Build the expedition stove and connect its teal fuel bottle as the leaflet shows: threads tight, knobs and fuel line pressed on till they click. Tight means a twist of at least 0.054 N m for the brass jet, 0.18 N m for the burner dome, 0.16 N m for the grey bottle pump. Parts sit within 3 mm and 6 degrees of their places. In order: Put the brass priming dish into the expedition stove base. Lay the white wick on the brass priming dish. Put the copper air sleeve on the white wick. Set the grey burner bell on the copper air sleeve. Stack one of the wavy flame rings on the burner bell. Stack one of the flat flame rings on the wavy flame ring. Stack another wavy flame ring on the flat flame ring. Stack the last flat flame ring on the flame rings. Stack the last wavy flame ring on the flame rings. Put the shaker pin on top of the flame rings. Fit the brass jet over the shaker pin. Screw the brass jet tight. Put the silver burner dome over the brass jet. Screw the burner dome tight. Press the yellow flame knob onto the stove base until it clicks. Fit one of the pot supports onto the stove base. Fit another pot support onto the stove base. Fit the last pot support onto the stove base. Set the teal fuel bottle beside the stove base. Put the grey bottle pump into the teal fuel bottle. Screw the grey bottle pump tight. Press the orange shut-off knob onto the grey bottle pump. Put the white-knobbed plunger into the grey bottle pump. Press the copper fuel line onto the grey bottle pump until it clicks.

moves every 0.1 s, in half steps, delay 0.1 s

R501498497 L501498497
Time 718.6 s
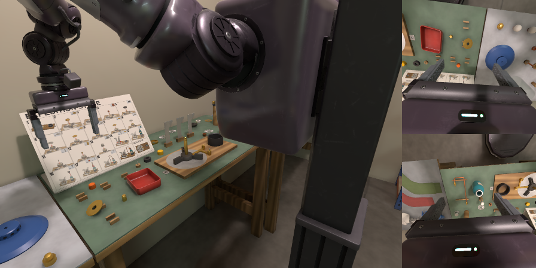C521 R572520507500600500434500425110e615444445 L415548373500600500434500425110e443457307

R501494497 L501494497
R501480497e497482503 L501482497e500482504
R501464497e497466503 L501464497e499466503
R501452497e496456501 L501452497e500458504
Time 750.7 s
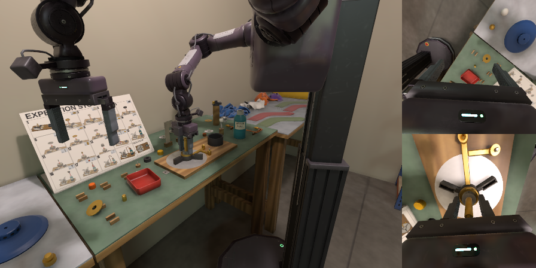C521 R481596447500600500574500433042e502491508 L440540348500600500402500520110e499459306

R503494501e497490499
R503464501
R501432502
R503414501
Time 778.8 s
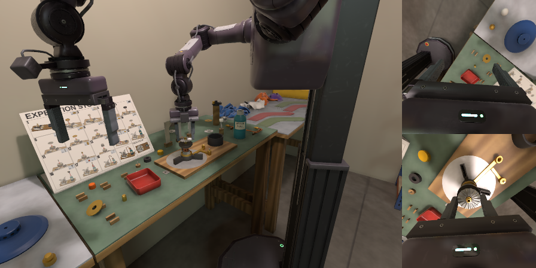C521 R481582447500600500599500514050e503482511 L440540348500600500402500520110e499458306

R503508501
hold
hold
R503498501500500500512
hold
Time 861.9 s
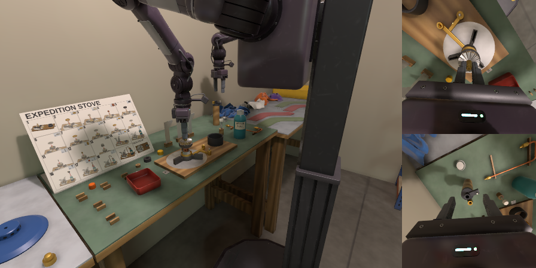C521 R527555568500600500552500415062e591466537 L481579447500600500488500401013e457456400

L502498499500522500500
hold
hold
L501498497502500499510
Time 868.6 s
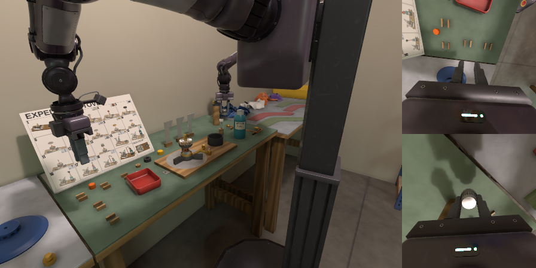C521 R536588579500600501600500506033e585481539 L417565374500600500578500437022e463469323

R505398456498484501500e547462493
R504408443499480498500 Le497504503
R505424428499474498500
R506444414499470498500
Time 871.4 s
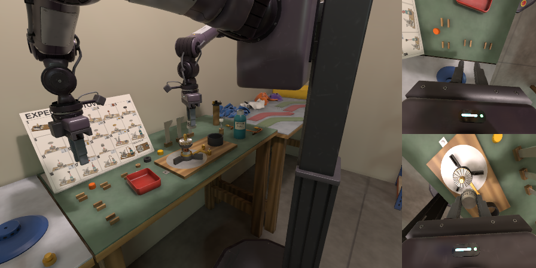C521 R486567452500600500465500594033e524469511 L416565374500600500578500437022e463469323

R476500477498442501500e480480465
R496498495499412503500
R505498502499400503500
R505500502500404500500
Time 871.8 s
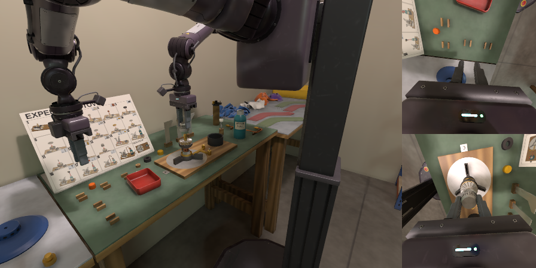C521 R481567447500600500423500564033e519465502 L416565374500600500578500437022e463469323

R503510501500442500500
R502518499500482500500
R503514501
hold
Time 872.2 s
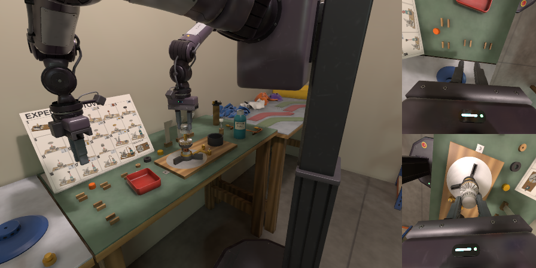C521 R481570447500600500405500533033e518463500 L416565374500600500578500437022e463469323

R504498500
hold
hold
hold
hold
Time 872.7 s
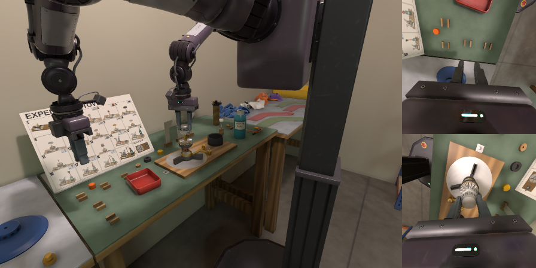C521 R481570447500600500406500533033e518463500 L416565374500600500578500437022e463469323

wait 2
R503502503
R503510503
R503522501
R504530500
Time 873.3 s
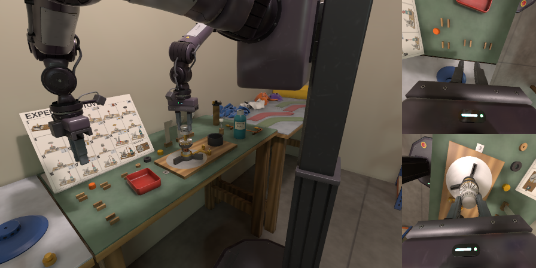C521 R481572448500600500406500533033e518464500 L416565374500600500578500437022e463469323

R503526501
R503520501
R504510500
hold
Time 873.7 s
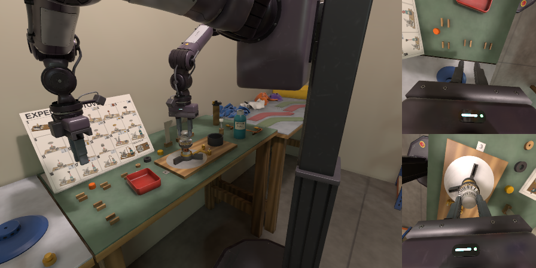C521 R481578448500600500406500533033e517468499 L416565374500600500578500437022e463469323

R504502500500498500500
hold
hold
R504502500500546500500
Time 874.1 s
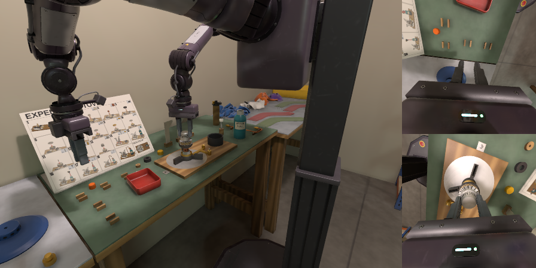C521 R481578448500600500405500532033e517468499 L416565374500600500578500437022e463469323

R504502500500592500500
R504502500500608500500
R504502500500610500500
R504502500500610500500
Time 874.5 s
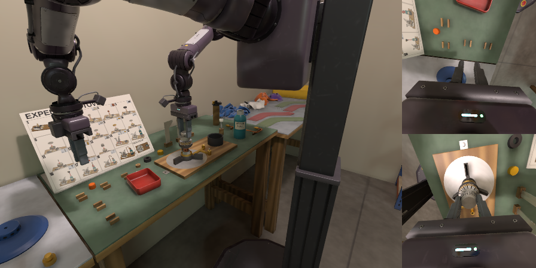C521 R481578447500600500436500577033e517473502 L416565374500600500578500437022e463469323

R504502500500608500500
R504500500500608500500e504530505
R504500500500608500500e503520501 Le496498506
R504500500500608500500e499506498
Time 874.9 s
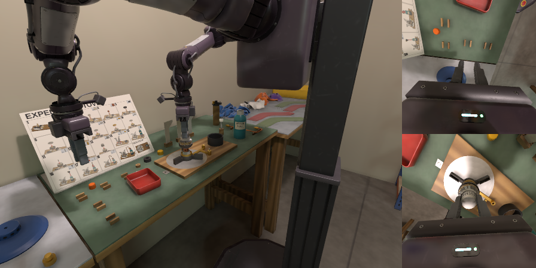C521 R481578447500600500514500599033e519480504 L416565374500600500578500437022e463469323

R504500500500608500500e499508498
R503500501500608500500e499502498
R503500501500608500500e499502498
R503500501500608500500e496496495
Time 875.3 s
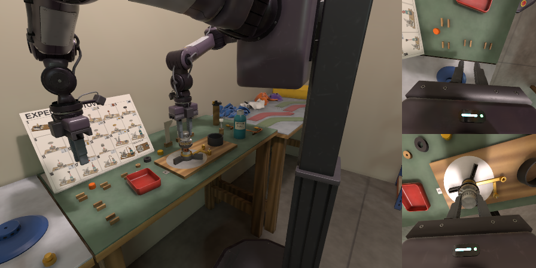C521 R481578447500600500583500556033e519481504 L416565374500600500578500437022e463469323

R503500501500608500500e499504498
R503500501500608500500e499504498
R503500501500608500500e499502498
R503500501500608500500e496496495
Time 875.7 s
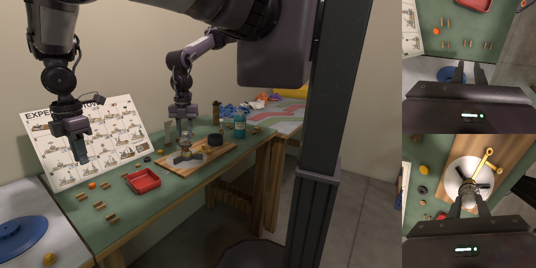C521 R481578447500600500597500477033e519482504 L416565374500600500578500437022e463469323

R503500501500608500500e496494495
R503500501500606500500e499500498
R503500501498606501500e499510498
R503500501500608500500e499504498
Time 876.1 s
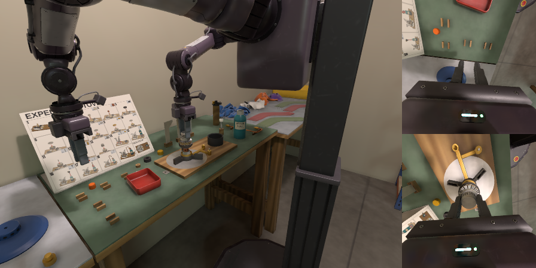C521 R481578447500600500548500413033e519481504 L416565374500600500578500437022e463469323

R503500501500600500513
R503500501500562500500e503510503
hold
hold
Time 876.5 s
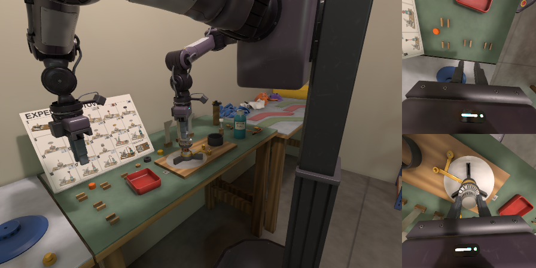C521 R481578447500600500483500402033e519483504 L416565374500600500578500437022e463469323

hold
hold
R504498500500492500500
R504498500500454500500
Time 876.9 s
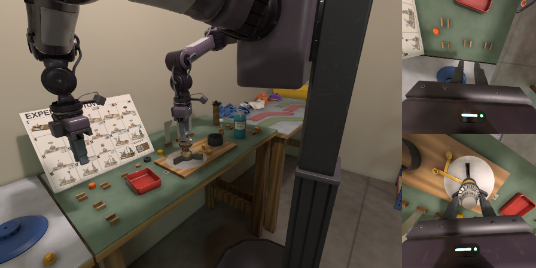C521 R481578447500600500482500402046e519483504 L416565374500600500578500437022e463469323

R502498499501414502500
R502498499499396503500e493468492
R504498500500392500500
R503498501500394500500
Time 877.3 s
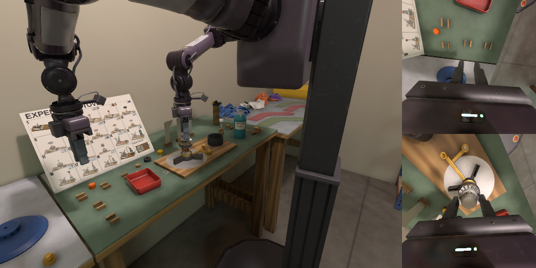C521 R481578447500600500536500407046e518479503 L416565374500600500578500437022e463469323

R503498501500394500500e492466486
R503498501500392500500
R504498499500392500500
R504500499500392500500e493464477
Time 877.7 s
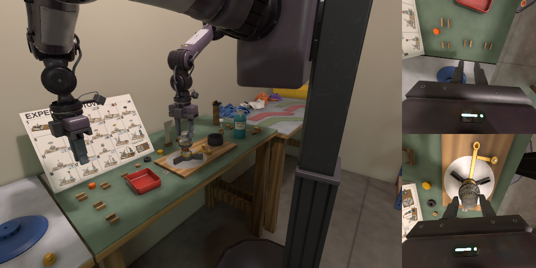C521 R481578448500600500593500464046e517471501 L416565374500600500578500437022e463469323

R503498501501394502500
R503498501501394502500
R504498500500392500500e495464474
R504500500500394500500
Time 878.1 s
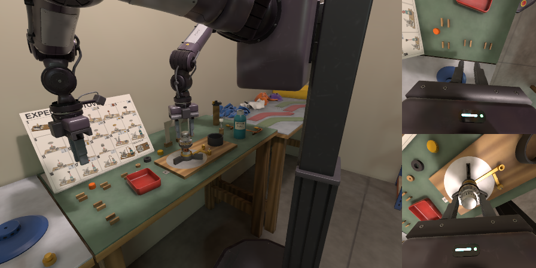C521 R481578447500600500589500545046e516463496 L416565374500600500578500437022e463470322

R503498501500394500500
R503498501500392500500e497488486
R503498501500392500500e500500500
R503500501498394501500e499508503
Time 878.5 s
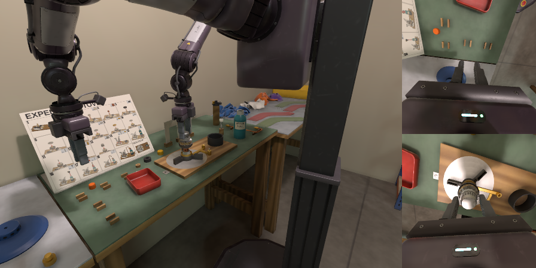C521 R481578447500600500527499596046e515457491 L416565374500600500578500437022e463469323

R503498501500394500500e498506501
R503498501500394500500e499500496
R504500499500392500500e499500496
R504498499500392500500e499500498
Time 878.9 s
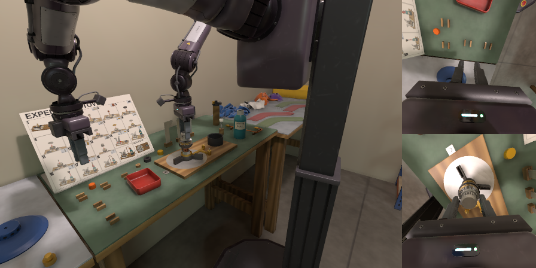C521 R481578448500600500448500585046e515457491 L416565374500600500578500437022e463469323

R502498499500392500500e499500496
R503500501500392500500e499506503
R503500501498394501500e500506504
R503498501498394501500e499498496
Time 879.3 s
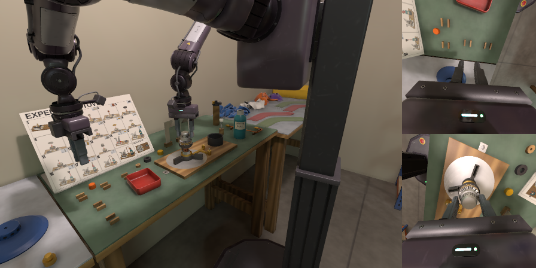C521 R481578447500600500402500518046e515458491 L416565374500600500578500437022e463469323

R503498501501400502500e499500498
R504498500501438502500
R504498500500480500500e498508501
hold
